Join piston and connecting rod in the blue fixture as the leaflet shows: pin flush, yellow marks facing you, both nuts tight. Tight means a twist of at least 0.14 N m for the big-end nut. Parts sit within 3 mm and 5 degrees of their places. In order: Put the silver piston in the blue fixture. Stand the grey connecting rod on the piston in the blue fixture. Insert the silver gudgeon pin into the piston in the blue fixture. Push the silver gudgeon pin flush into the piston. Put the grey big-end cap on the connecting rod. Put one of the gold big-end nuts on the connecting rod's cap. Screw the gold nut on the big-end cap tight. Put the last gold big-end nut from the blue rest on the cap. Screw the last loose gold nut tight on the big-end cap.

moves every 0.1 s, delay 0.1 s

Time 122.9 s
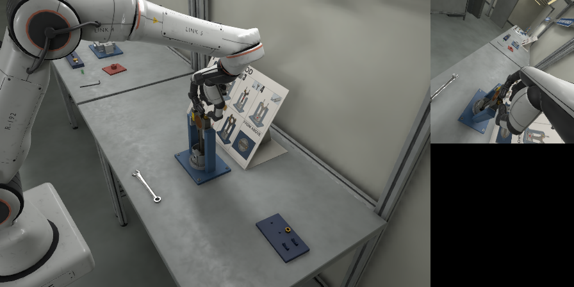C538 R494641465500600501447500585000t514550654i536580657m509563602r486559590l469557582e431545389

Rt496506500i503494500
Rt502506499i498494498
Rt505506499i495493498
Rt506504499
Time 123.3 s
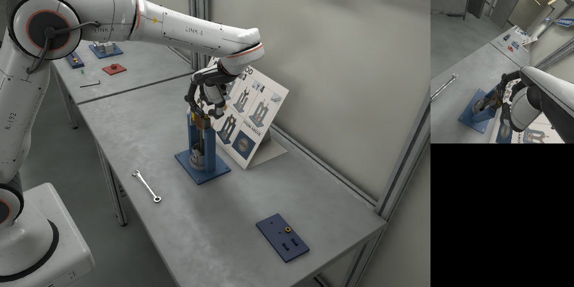C538 R494640465500600501447500585000t513556654i536575657m509563602r486559590l469557582e431545389

hold
Rt506503499i497497498
Rt507503498i496498497
Rt507502498i495498497
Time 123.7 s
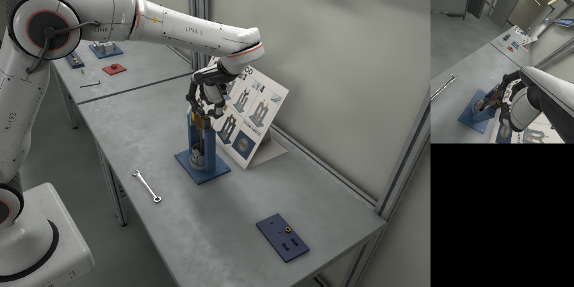C538 R494640465500600501447500585000t517553655i533577657m509563602r486559590l469557582e431545389

Rt508503497i495497497
R499500499t507503498i495497498
Rt507504498i496496498
Ri498496498
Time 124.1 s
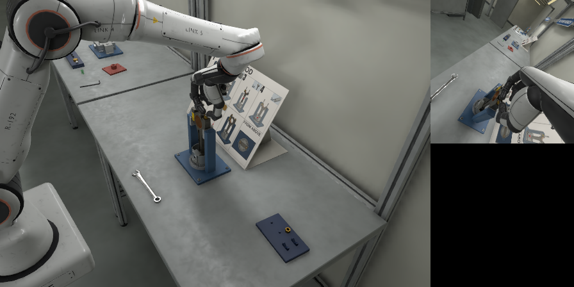C538 R494640465500600501447500585000t522551655i527578657m509563602r486559590l469557582e431545389

Rt503500499i499501500
Rt502497499i499504500
Rt501495499i499505500
Rt498496500i502504500
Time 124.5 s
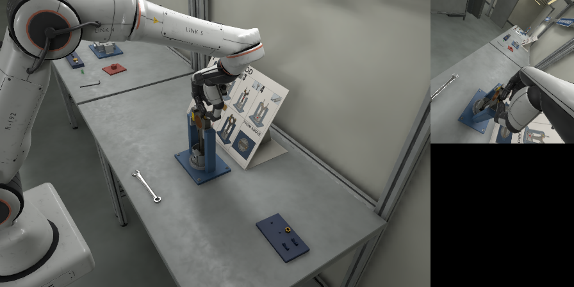C538 R494641465500600501447500585003t525548654i526582657m509563602r486559590l469557582e431545389

Rt493499500i507501500
Rt488504500i510497500
Rt488506500i510495500
Rt493506500i505494500
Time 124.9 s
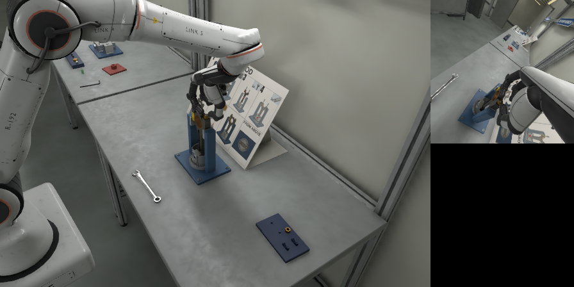C538 R494641465500600501447500585000t512551654i538579657m509563602r486559590l469557582e431545389

Rt500506499i500494499
Rt505507499i496494498
Rt506506499i496494498
Rt505503500i497496499
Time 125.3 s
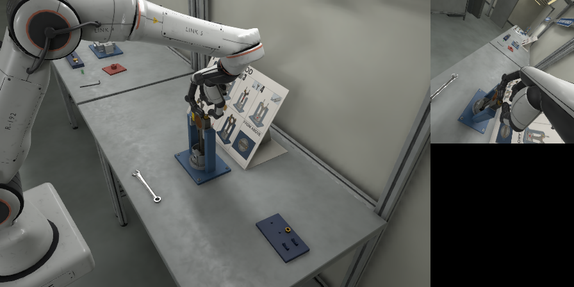C538 R494640465500600501447500585000t513556654i536575657m509563602r486559590l469557582e431545389

Ri496497498
Rt506502498
Rt507502498i495497497
Rt508502498i496497497
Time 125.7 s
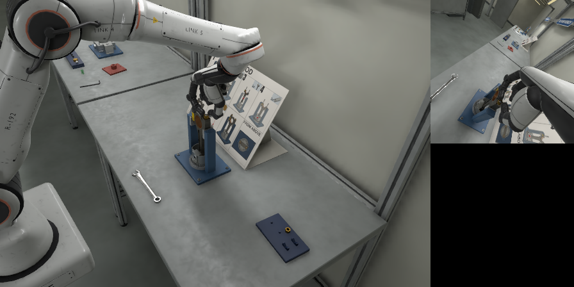C538 R494640465500600501447500585000t517553655i533577658m509563602r486559590l469557582e431545389

Rt508503498i496497497
Rt507504497i496497497
Rt506504497i497496498
hold
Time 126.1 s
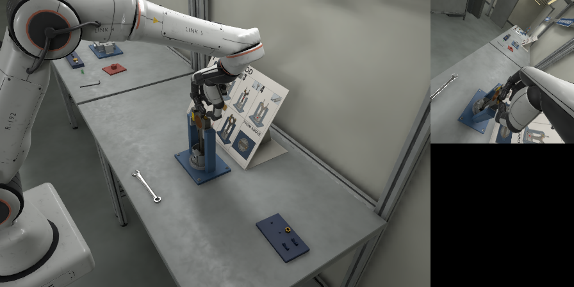C538 R494641465500600501447500585000t523551655i527578657m509563602r486559590l469557582e431545389

Rt502498499i499502500
Rt501496499i499505500
Rt500496500i500505500
Rt495498500i504503500
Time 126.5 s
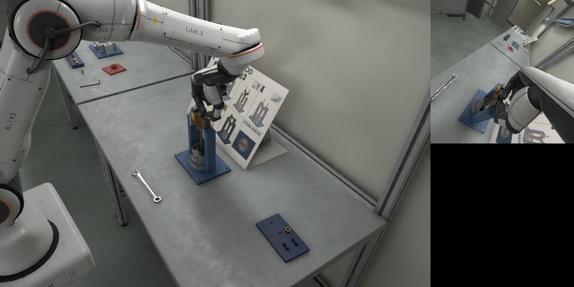C538 R494641465500600501447500585004t525547654i526582657m509563602r486559590l469557582e431545389

Rt490502500i509499500
Rt488505500i511495500
Rt491506500i507494500
Rt497506500i502494499
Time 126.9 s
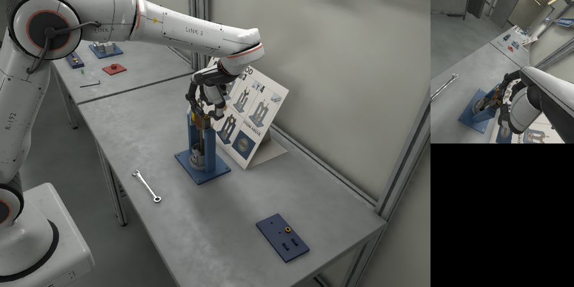C538 R494641465500600501447500585000t512552654i538579657m509563602r486559590l469557582e431545389

Rt503506499i498494498
Rt506506499i496494498
Ri496496499
Rt505503499i496497499
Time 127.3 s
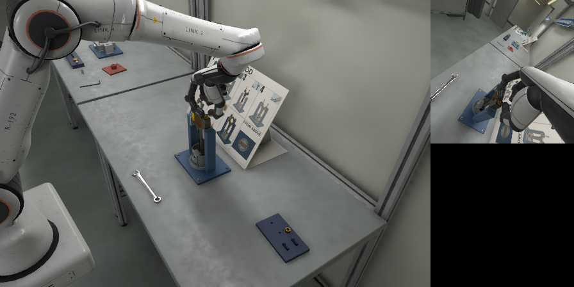C538 R494640465500600501447500585000t514555655i536575657m509563602r486559590l469557582e431545389

Rt505503498
Rt506502498i496497497
Rt507503498i495497497
Rt508503497i495497497
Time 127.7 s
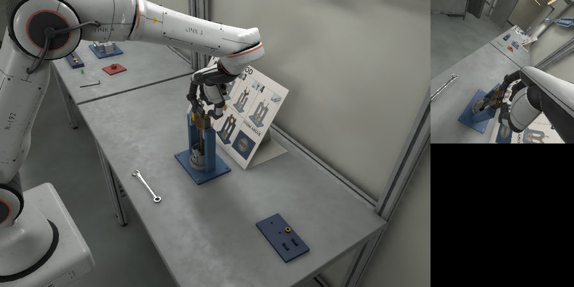C538 R494641465500600501447500585000t518553655i532577657m509563602r486559590l469557582e431545389

Rt507504498i496497498
Rt506504497i497496498
Rt506505497
Rt503500499i499501500
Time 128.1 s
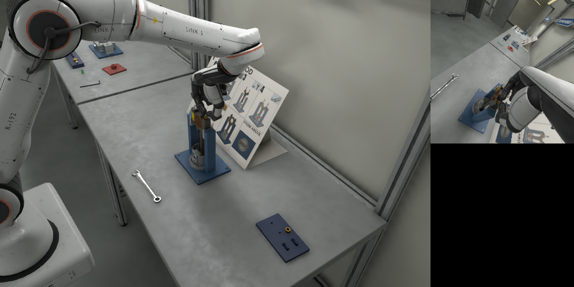C538 R494641465500600501447500585000t524551655i526578657m509563602r486559590l469557582e431545389

Rt502497499i499505500
R499500499t500496500
Rt497496500i503504500
Rt492500500i508500500
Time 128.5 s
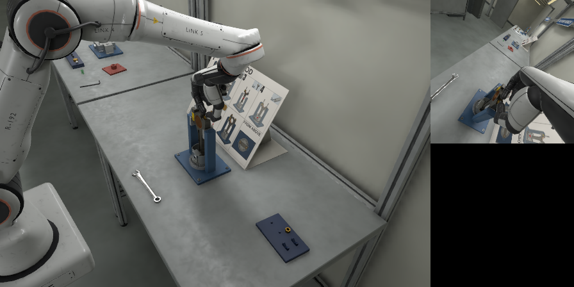C538 R494641465500600501447500585005t523547654i528583657m509563602r486559590l469557582e431545389

Rt488504500i511496500
Rt489506500i509494500
Rt495506499i504494499
Rt501506499i499495499
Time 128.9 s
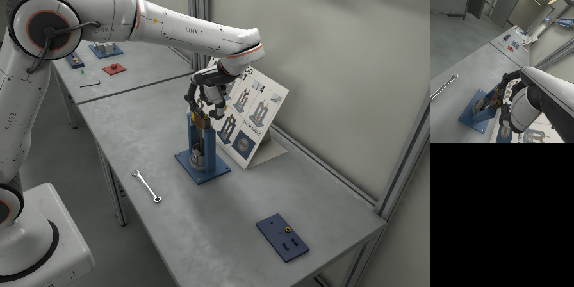C538 R494641465500600501447500585000t512553654i538576656m509563602r486559590l469557582e431545389

Rt505507499i496494498
Rt506505500i496495499
Rt505503500
Ri496497498
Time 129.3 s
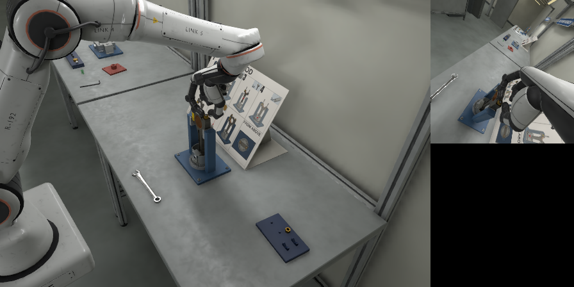C538 R494640465500600501447500585000t514555655i536575657m509563602r486559590l469557582e431545389

Rt506502498
Rt507502498i495497497
Rt508502498i495497497
Rt508503497i495497497
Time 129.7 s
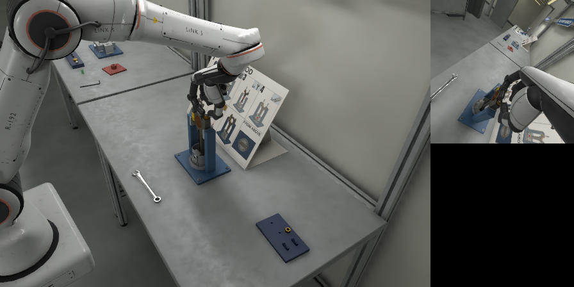C538 R494641465500600501447500585000t520552655i530578657m509563602r486559590l469557582e431545389

Rt507504497i496497497
Rt506505497
Rt503500499i499501500
Rt502498499i499503500
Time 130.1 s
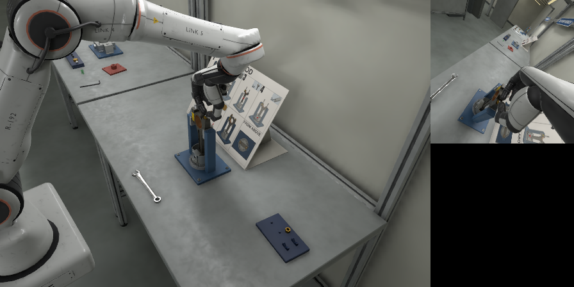C538 R494641465500600501447500585000t524551655i526578656m509563602r486559590l469557582e431545389

Rt501496499i499505500
Rt499496500i501505500
Rt494498500i506502500
Rt489502500i510498500
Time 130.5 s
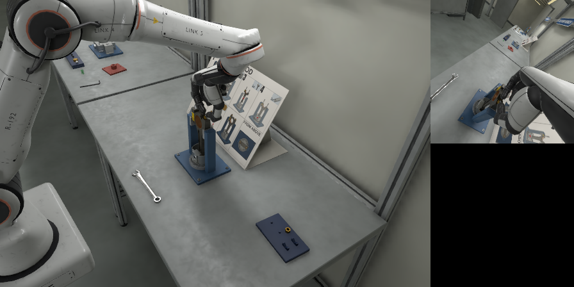C538 R494641465500600501447500585005t523547654i528584656m509563602r486559590l469557582e431545389

Rt488506500i511494500
Rt492507500i506494500
Rt499506500i501494500
Rt504506500i496494499
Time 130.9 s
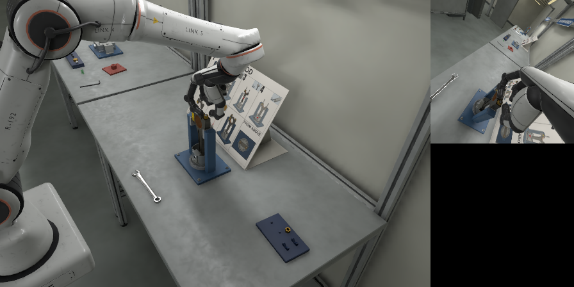C538 R494641465500600501447500585000t512554654i538577656m509563602r486559590l469557582e431545389

Rt505506499i495494498
Rt504503499
Rt505503499i497496498
R500500499t506502498i496497497
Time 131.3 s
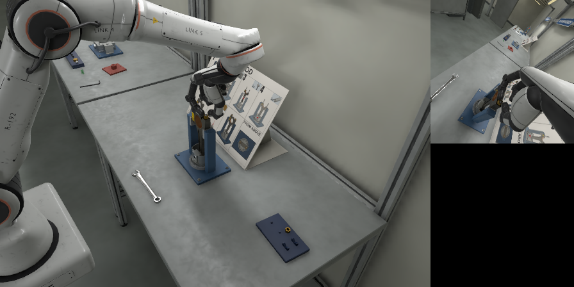C538 R494641465500600501447500585000t514555655i535576657m509563602r486559590l469557582e431545389

Rt507502498i496497497
Rt507503498i495497497
Rt507503498i495497497
Rt507504498i496497498
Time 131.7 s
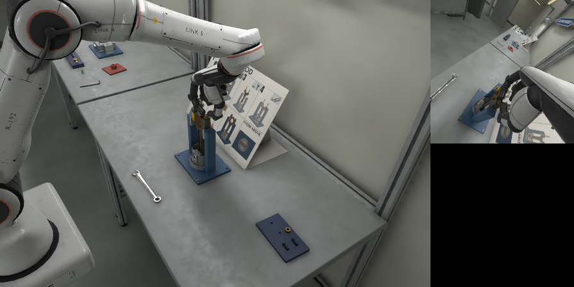C538 R494641465500600501447500585000t520552655i530578657m509563602r486559590l469557582e431545389

Rt506504497i497496498
Rt506505497
Rt503499499i499502500
Rt501496499i499505500
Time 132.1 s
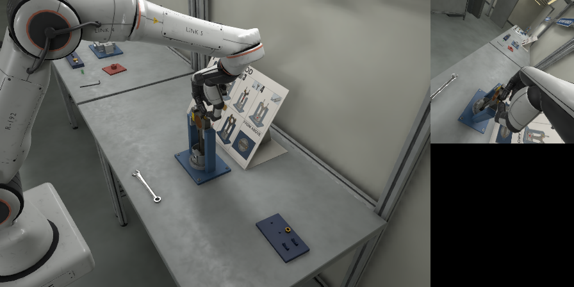C538 R494641465500600501447500585000t525551655i526579657m509563602r486559590l469557582e431545389

Rt500495500i500505500
Rt495497500i503503500
Rt491501500i509499500
Rt488505500i511496500
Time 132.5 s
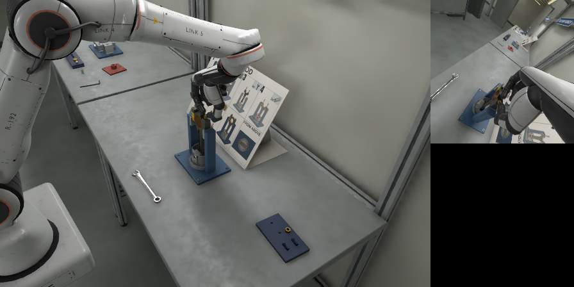C538 R494641465500600501447500585003t518548654i533582657m509563602r486559590l469557582e431545389

Rt490506500i508494500
Rt496506499i503494499
Rt502506499i498494499
Rt506506499i496494498
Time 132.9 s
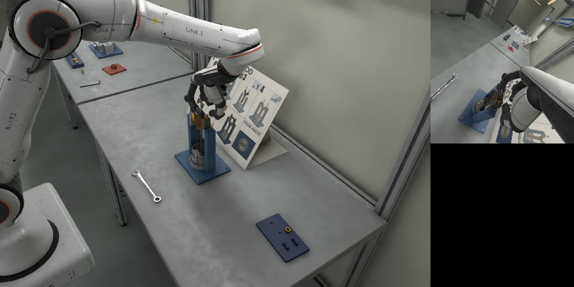C538 R494641465500600501447500585000t513556654i537575656m509563602r486559590l469557582e431545389

Rt506504500i496496499
hold
Rt505502499i496496498
Rt506502498i496497497
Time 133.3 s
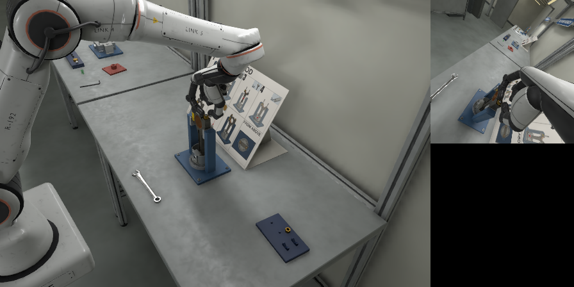C538 R494641465500600501447500585000t515554655i534577658m509563602r486559590l469557582e431545389

Rt507502498i496497497
Rt507503498i495497497
Rt507503497i495497497
Rt506504497
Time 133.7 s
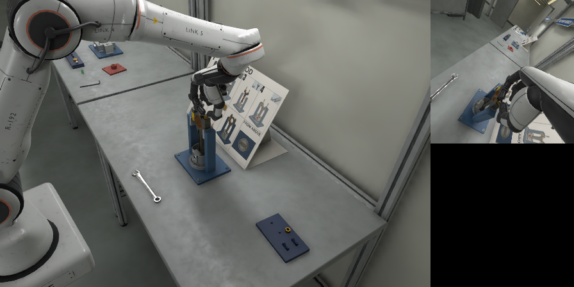C538 R494641465500600501447500585000t521552655i528578657m509563602r486559590l469557582e431545389

Rt506505497
Rt503500499i499501500
Rt502497499i499503500
Rt501495500i499505500
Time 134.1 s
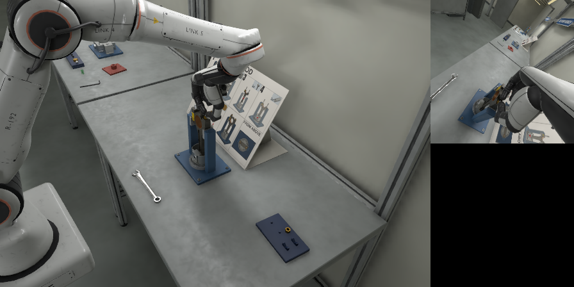C538 R494641465500600501447500585001t525549654i526580656m509563602r486559590l469557582e431545389

Rt497496500i501504500
Rt492499500i506501500
Rt488503500i510497500
Rt489506500i511494500
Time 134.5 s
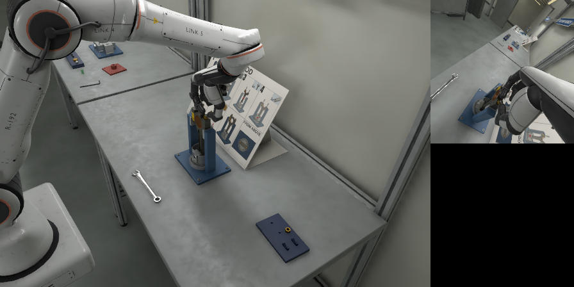C538 R494641465500600501447500585002t515549654i535581657m509563602r486559590l469557582e431545389

Rt494506500i506494500
Rt500506499i500494499
Rt505507499i496494498
Rt505506499i495494498
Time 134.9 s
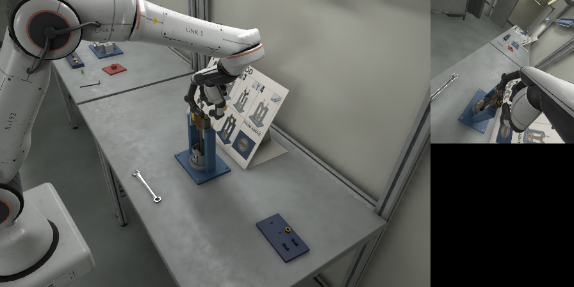C538 R494641465500600501447500585000t513556654i537575656m509563602r486559590l469557582e431545389

Rt504503500i496496499
Rt505502499i496497498
Rt506502498
Rt507502498i496497497
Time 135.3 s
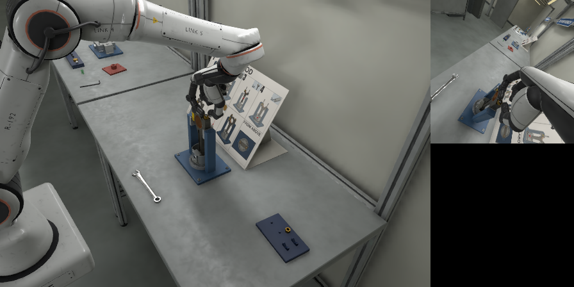C538 R494641465500600501447500585000t515554655i534577658m509563602r486559590l469557582e431545389

Rt507503498i495497497
Rt507503498i495497497
Rt507504498i496496498
Ri498496498
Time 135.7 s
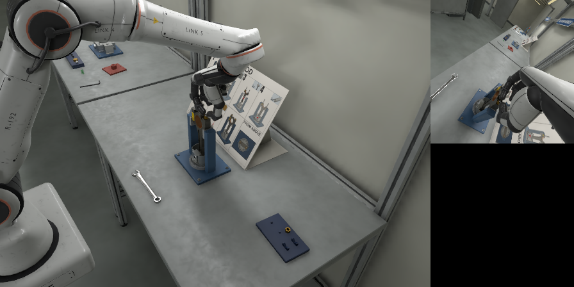C538 R494641465500600501447500585000t522551655i528578657m509563602r486559590l469557582e431545389

R499500499t505505497
Rt502498499i499502500
Rt502495499i499505500
Rt500496500i500505500
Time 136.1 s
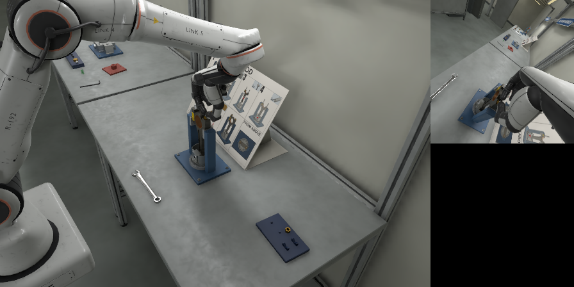C538 R494641465500600501447500585001t525549654i526580657m509563602r486559590l469557582e431545389

Rt495498500i504503500
Rt490502500i509499500
Rt488505500i511495500
Rt491506500i507494500
